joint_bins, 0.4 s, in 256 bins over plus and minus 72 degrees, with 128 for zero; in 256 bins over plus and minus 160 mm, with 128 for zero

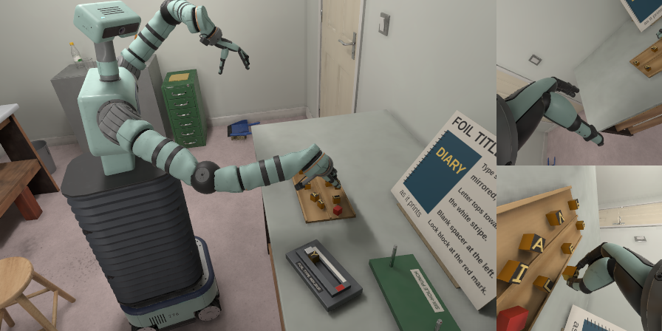R joints 50 51 -6 51 104 -77 -78, 660 -460 909, 54 -20 -82, 34 94 0, 8, tips 13 25 104, 14 54 105, 5 37 58. L joints 133 37 -83 94 123 -101 117, 465 -52 1191, 0 0 -100, -100 0 0, 81, tips 13 10 103, 18 -89 104, 3 -90 105. Torso joints 233. Base. Camera 219 -1188 1554, 18 81 -56, 95 -28 -10

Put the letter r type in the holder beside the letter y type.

108 145 134 155 119 139 160 0 128 128 128 128 128 128 128 128 127 128 128 128 128 128 128 128 255 128 128 128 128 128 128 128 128 128 128 128 128 128
